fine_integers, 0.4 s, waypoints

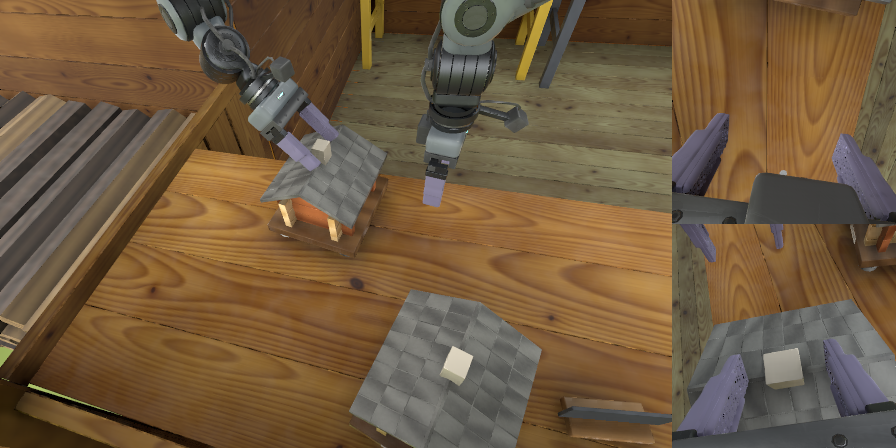R 458 -58 186, 1 71 -71, 100 -1 0, 67. L 419 149 142, -1 0 -100, -100 1 1, 94. Camera 883 196 621, -52 -30 -80, -39 92 -9
45769,-5803,18646,-17708,-17519,-7348,6738,41950,14949,14166,22074,-22301,-73,9385

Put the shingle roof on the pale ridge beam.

45747,-5824,18653,-17706,-17504,-7354,9377,41967,14943,14183,22094,-22303,-54,9400
